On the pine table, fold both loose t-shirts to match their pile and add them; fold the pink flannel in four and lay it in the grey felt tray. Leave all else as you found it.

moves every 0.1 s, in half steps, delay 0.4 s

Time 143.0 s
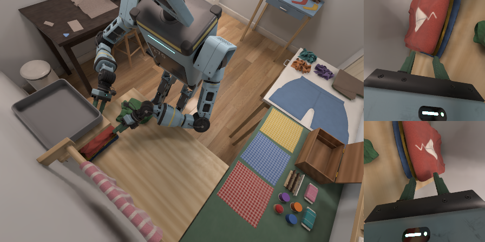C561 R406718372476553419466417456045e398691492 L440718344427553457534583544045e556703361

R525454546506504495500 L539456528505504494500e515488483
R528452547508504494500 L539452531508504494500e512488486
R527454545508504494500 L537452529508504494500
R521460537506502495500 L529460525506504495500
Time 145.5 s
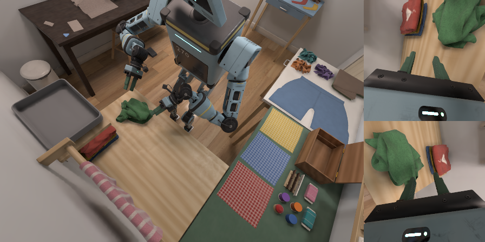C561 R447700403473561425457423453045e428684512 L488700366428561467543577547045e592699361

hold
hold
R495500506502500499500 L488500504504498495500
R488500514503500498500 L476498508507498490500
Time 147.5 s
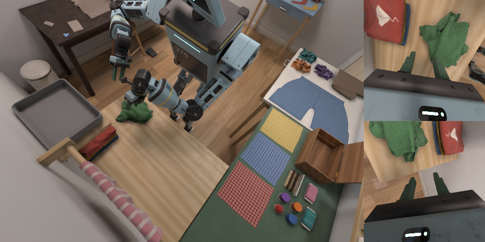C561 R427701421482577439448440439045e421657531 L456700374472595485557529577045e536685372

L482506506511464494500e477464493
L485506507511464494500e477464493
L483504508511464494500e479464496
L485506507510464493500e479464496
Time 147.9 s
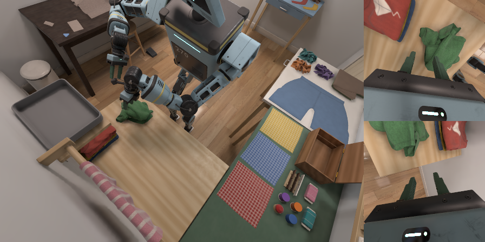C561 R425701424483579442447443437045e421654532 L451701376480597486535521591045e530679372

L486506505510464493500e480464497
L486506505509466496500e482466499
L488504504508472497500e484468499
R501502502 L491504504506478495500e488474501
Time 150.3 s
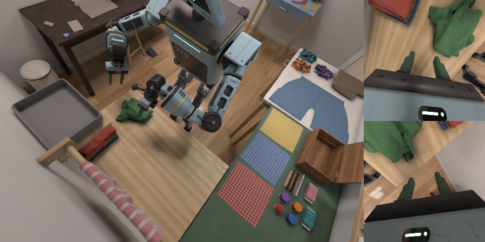C561 R428702413479595476412471462052e419674497 L476697363465592481547535581048e561670342

R517500459503536488500e492474446 L549492475490510513500
R518502458502536486504e494472449 L550496477489506516500
R520502457502534486500e495472451 L550496477489504516500
R520504457503534488503e501480449 L552496476490502513504
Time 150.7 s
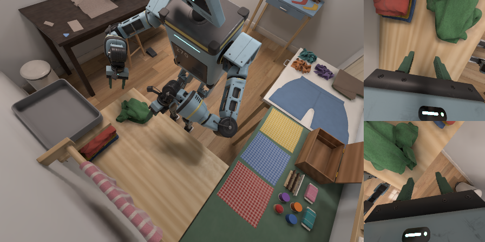C561 R431703406482597483403480485056e419673485 L488696358456588480557544569051e579669337

R521504459503534488500e507488450 L553496474490502513500
R521504459502534489500e508488454 L553496474491502514503
R521504461502532489500e511494459 L552496476491502514500
R519506465502528489500 L550498477491502512500
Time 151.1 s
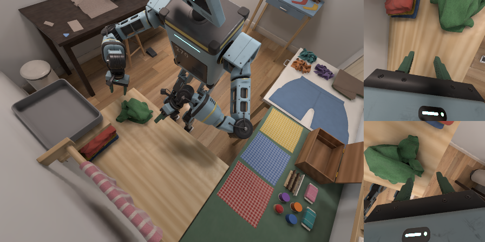C561 R435704397488599490401489510063e418668474 L499695353446580475554556563054e597668336

R519510468501526492500 L544498482493502510500
R518514471504524495503 L538498484493502510503
R519518473504524495500 L531498484493502508500
R519522473502522496500 L523498487496502505500
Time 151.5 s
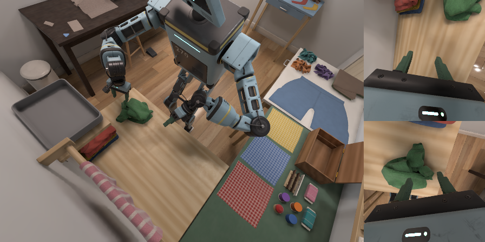C561 R440705389494600494406497534063e421667464 L511694348438573471549565558057e617663339

R519526475502520496500 L512500493
R517526477503520498500
R516526478503518498500
R515524481502516496500
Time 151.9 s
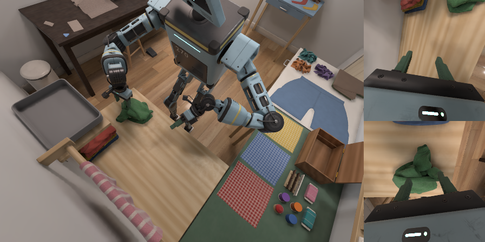C561 R444709383497600497413499550066e426669457 L517693345433568469546570554060e628657343

R512520486502512496500
R509514488502508499500
R505506494500506500500
hold
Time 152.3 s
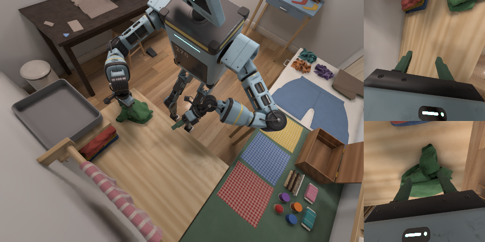C561 R448714378499600499421500561066e430672452 L518693345433568469546570554060e629656343

hold
hold
hold
hold
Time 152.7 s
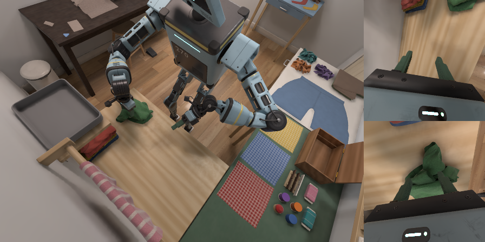C561 R449716376500600500424500565066e432673451 L518693345433568469546570554060e629656343

R503506500500500500503
R507514502500500500508
R510518503
R510520503
R506522501
R503524500
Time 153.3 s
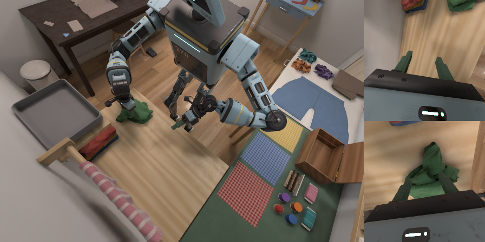C561 R450717377500600500424500565074e432673451 L518693345433568469546570554060e629656343

R501522502
R501518502
R500510500
hold
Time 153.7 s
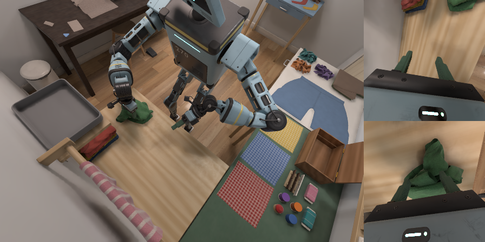C561 R451722377500600500424500565074e433676452 L518693345433568469546570554060e629656343

R500500500
R500500500500500500490
hold
hold
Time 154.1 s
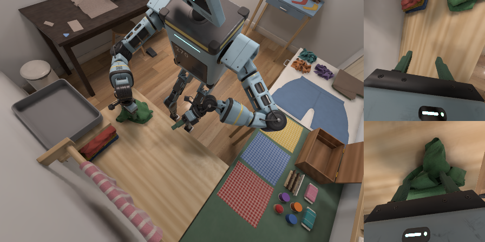C561 R451724377500600500424500565074e434677452 L518693345433568469546570554060e629656343

R500500500500500500497
hold
hold
R498500501500500500490
R498500501500500500490
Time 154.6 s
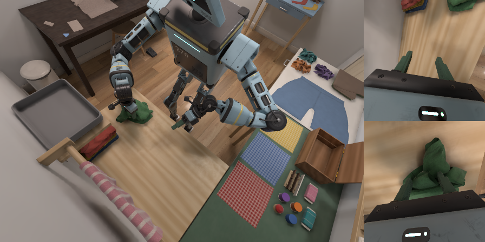C561 R451724377500600500424500565061e434677452 L518693345433568469546570554060e629656343

hold
hold
R500500500500500500490
hold
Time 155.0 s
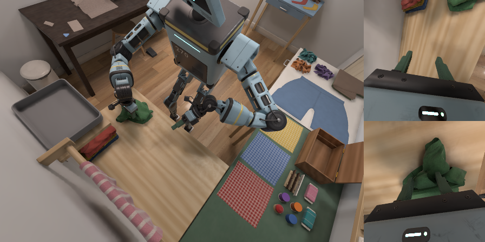C561 R451724377500600500424500565051e434677452 L518693345433568469546570554060e629656343

R498500501
hold
hold
R500500500500500500490
hold
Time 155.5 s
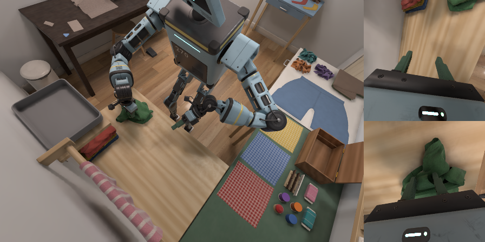C561 R451724377500600500424500565041e434677452 L518693345433568469546570554060e629656343

R498500501
hold
R500500500500500500490
R500500500
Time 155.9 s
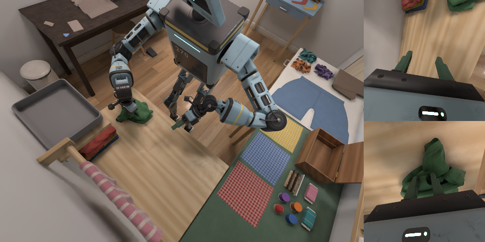C561 R451724378500600500424500565031e434677452 L518693345433568469546570554060e629656343

hold
R498500501
R498500501500500500490
hold
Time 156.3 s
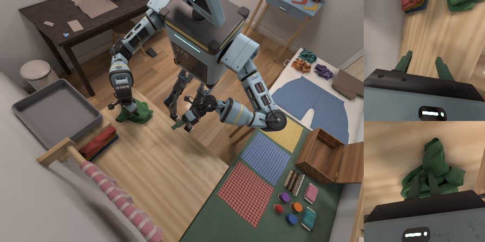C561 R450724378500600500424500565021e433677453 L518693345433568469546570554060e629656343

R500500500500500500497
hold
R500500500500500500495
hold
hold
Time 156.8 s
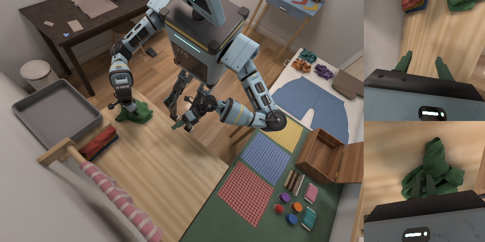C561 R450724378500600500424500565007e433677453 L518693345433568469546570554060e629656343

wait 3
R501484502498500501500
R504466502
R506452501497500502500
R508444501495500504500e486478495
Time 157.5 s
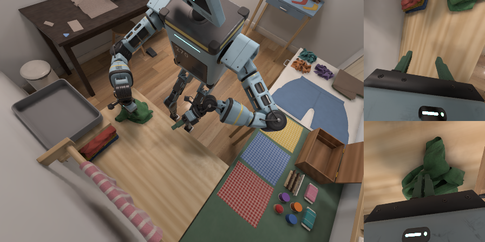C561 R450724378500600500424500565005e433677453 L518693345433568469546570554060e629656343

R510436503495498506500e481466495
R510430503495498506500e475450494
R508428501494500505500e472438493
R508430501495500504500e472432493
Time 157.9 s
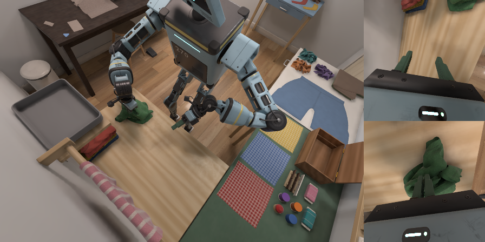C561 R451717378499600498424500565005e431674453 L518693345433568469546570554060e629657343

R510436503495500504500e477436493
R510440503495500504500e481442495
R507452502497500502500e486450495
R503464500498500501500e493464498
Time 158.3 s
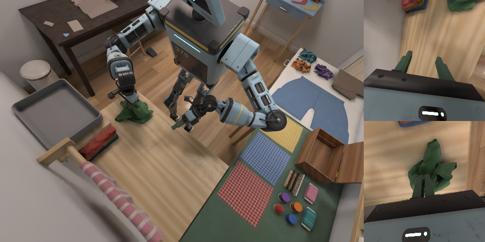C561 R453702378494600493424500564005e426661451 L518693345433568469546570554060e629656343

R503482500
hold
R500500500
hold
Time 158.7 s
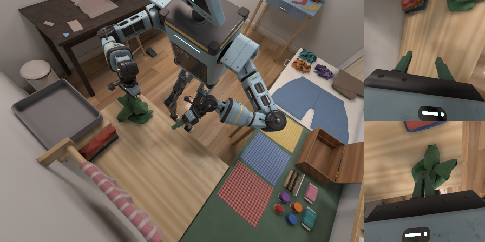C561 R455690379491599490424500565005e423651450 L518693345433568469546570554060e629657343

hold
hold
hold
hold
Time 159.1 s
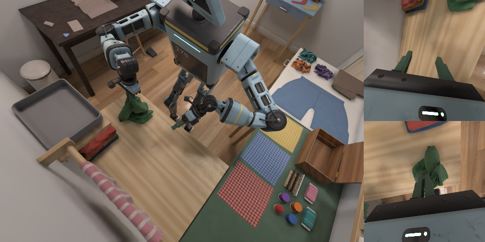C561 R455688379491599490424500564005e423650450 L518693345433568469546570554060e629656343

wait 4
R494510509
R487520520502500499500
R482528529503500498500
R480532533503500498500
R478538537505500496500
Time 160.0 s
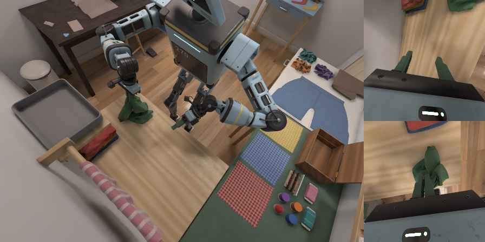C561 R454689379491599490424500564005e422651451 L518693345433568469546570554060e629656343

R478540537505500496500
R481542535505500496500
R483540531503500498500
R488540527505500496500
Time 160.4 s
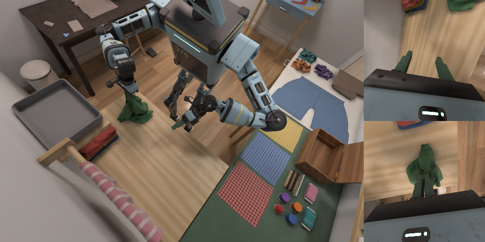C561 R450696386493599492424500564005e419655458 L518693345433568469546570554060e629656343

R493540523505500496500
R493542520505500496500
R493544520504500495500
R493542518e497512520
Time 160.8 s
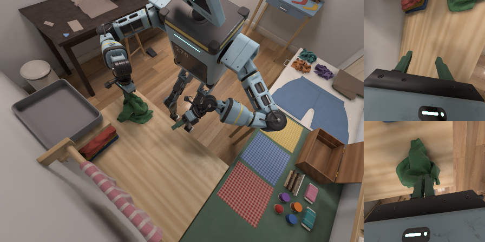C561 R446705393496600495424500564005e417659466 L518693345433568469546570554060e629656343

R495536516503500498500
R497526512503500498500
R498518507503500498510
R500510503502500499508
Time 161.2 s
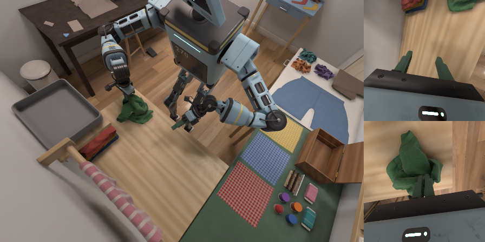C561 R445714397499600498424500564005e417662470 L518693345433568469546570554060e629657343

hold
hold
R500500500500500500512
hold
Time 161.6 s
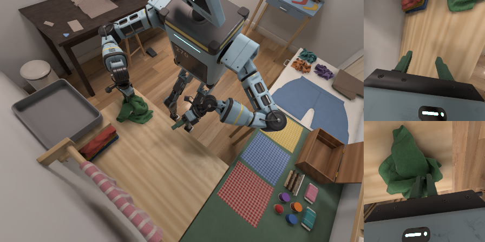C561 R444718399500600500424500564014e417664471 L518693345433568469546570554060e629657343

hold
hold
R500500500500500500513
hold
